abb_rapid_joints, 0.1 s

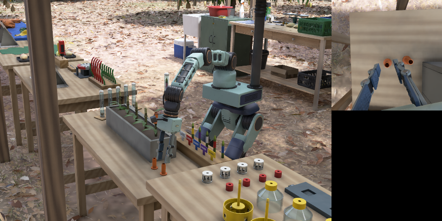R joints -19 71 8 41 -14 57 27, 726 253 785, 20 0 -98, 0 -100 0, 40. Torso joints 305. Camera 1863 1502 1550, -64 -70 -31, -74 67 1
MoveAbsJ [-18.9,71.5,7.8,41.4,-13.9,57.0,27.5], vmax, fine, tool0;
g_MoveTo 40.2;
Set_torso [304.7];

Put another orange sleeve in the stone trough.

MoveAbsJ [-19.0,73.5,7.6,40.4,-13.9,55.9,27.5], vmax, fine, tool0;
